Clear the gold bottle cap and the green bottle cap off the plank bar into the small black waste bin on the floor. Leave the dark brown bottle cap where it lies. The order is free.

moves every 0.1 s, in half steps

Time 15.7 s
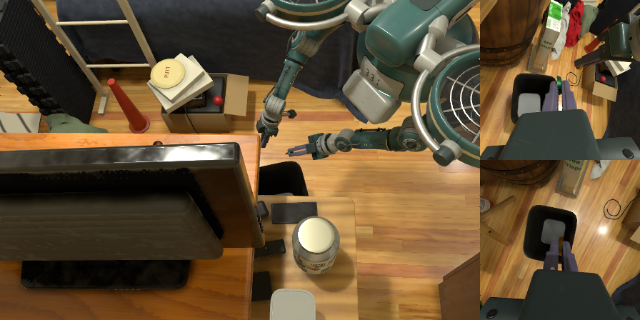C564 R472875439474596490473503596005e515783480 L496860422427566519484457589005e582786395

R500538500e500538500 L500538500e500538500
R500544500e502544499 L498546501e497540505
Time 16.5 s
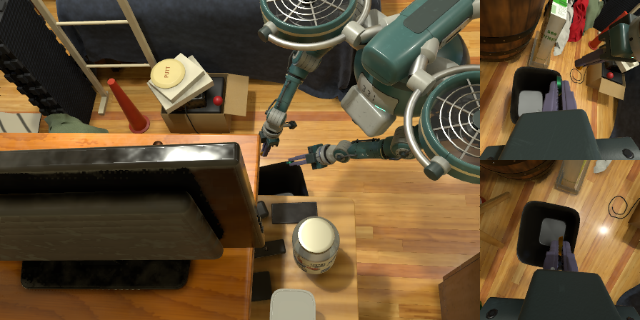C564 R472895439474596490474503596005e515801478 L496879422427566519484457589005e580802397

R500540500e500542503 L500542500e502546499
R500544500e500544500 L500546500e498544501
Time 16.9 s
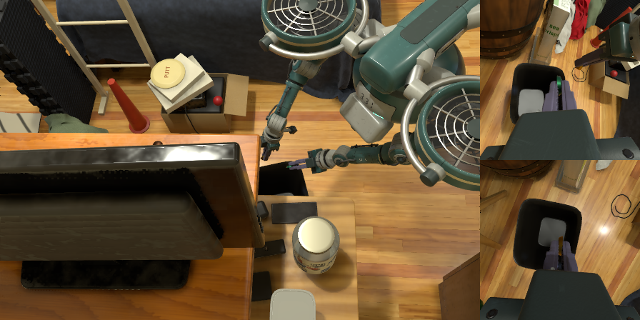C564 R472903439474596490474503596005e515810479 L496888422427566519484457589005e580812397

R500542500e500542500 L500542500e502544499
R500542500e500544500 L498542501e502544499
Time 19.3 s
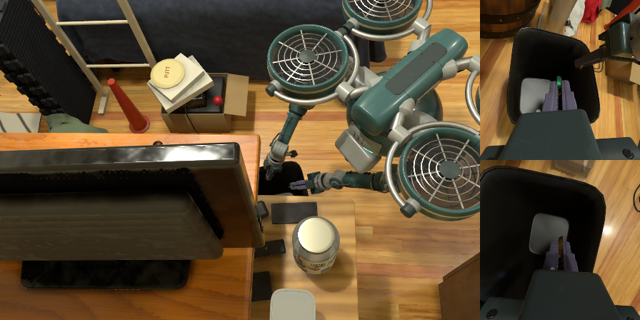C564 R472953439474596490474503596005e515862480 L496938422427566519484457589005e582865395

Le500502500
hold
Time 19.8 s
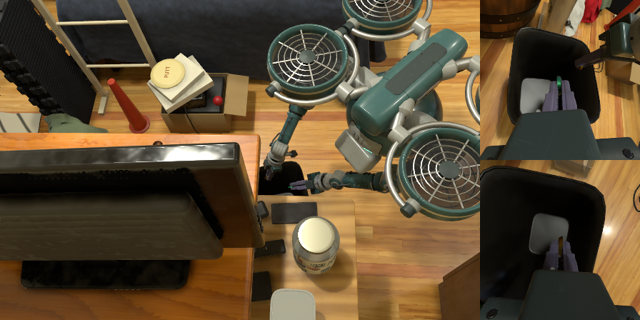C564 R472954439474596491474502596005e515863480 L496938422428566519484457589005e582866395

L500500500
hold
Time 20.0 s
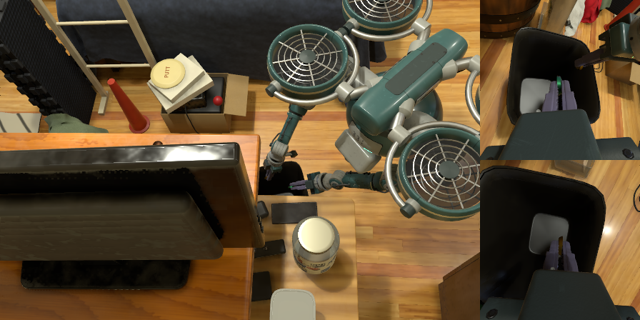C564 R472954439474596490474503596005e515863480 L496938422427566519484457589005e582866395

hold
hold
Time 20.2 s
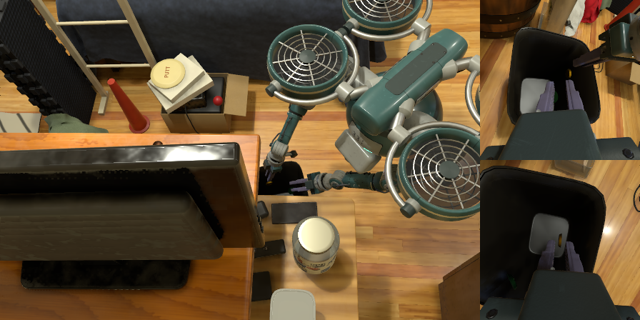C564 R472954439474596490474503596020e515863480 L496938422427566519484457589022e582866395

hold
hold
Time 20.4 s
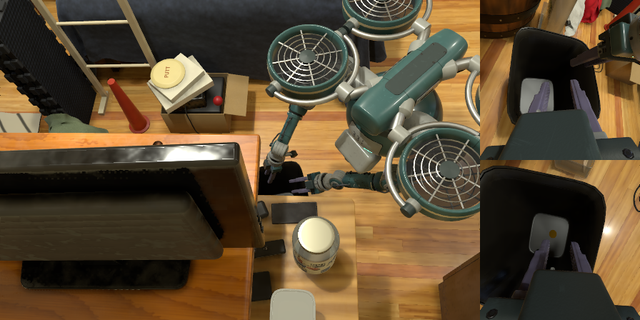C564 R472954439474596490474503596032e515863480 L496938422427566519484457589032e582866395

hold
R506482501 L512488495
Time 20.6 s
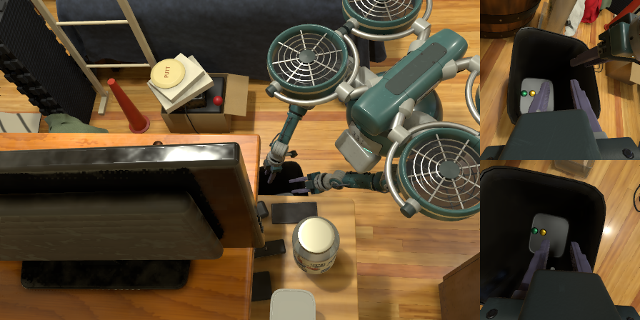C564 R472954439474596490474503596032e515863480 L496938422427566519484457589032e582866395

R511460504 L529472491
R516442507 L547462487
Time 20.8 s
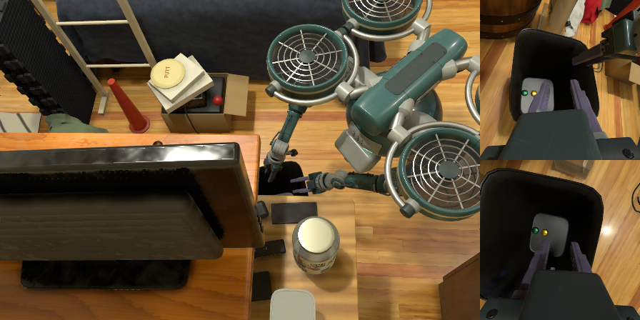C564 R472951439474596490474503596032e515862484 L498937421427566519484457589032e587868391

R522432508 L555454488
R519430507 L555452488
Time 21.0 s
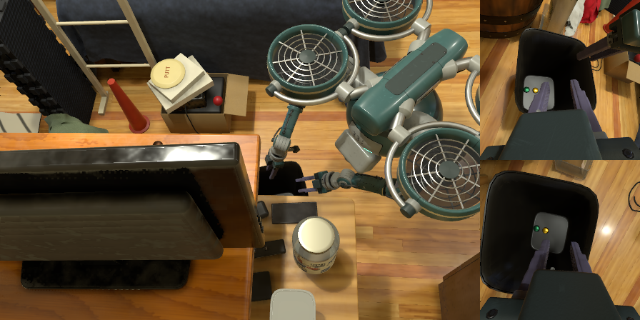C564 R475943440474596490474503596032e515860489 L504931420428566519484457589032e594870387

R512454505 L536468491
R504482502
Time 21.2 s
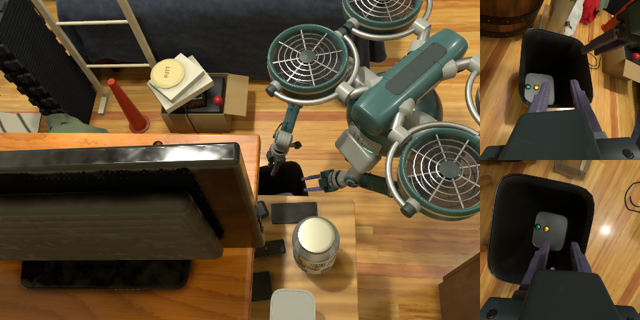C564 R476937441474596490474503596032e515858493 L509927419428566520484457589032e600870384

L499498498
hold
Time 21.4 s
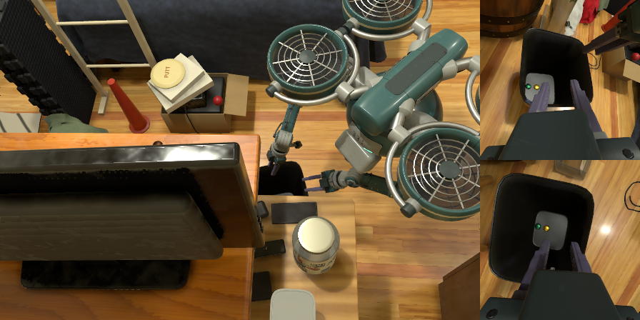C564 R476937441474596490474503596032e515858493 L509927418428566519484457589032e600871383

hold
hold
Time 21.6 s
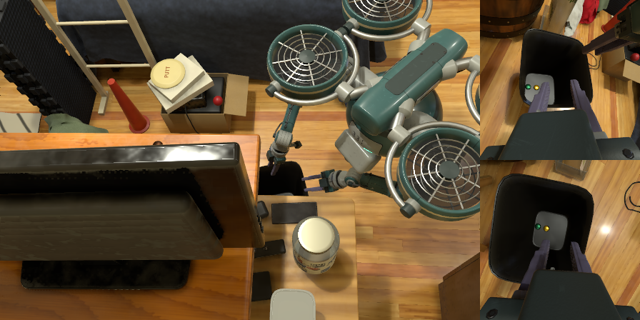C564 R476937441474596490474503596032e515858493 L509927419427566519484457589032e600871383

hold
hold
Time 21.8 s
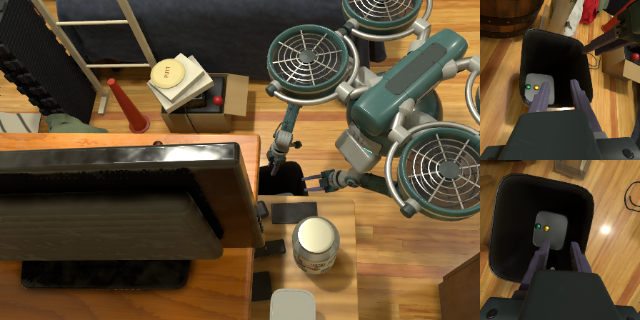C564 R476937441474596490474503596032e515858493 L509927419427566519484457589032e600871383

hold
hold
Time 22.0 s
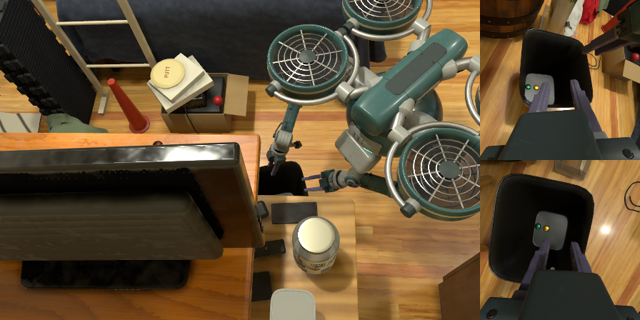C564 R476937441474596490474503596032e515858493 L509927419427566519484457589032e600871383

hold
hold
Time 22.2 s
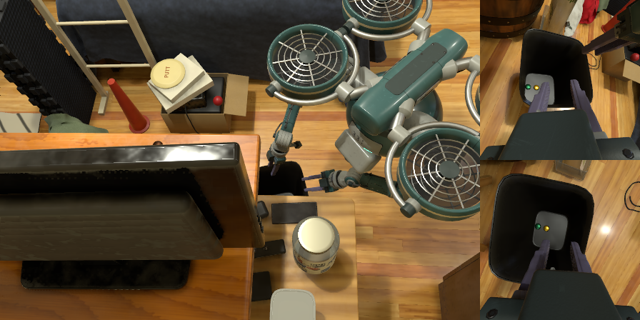C564 R476937441474596490474503596032e515858493 L509927419427566519484457589032e600871383

done
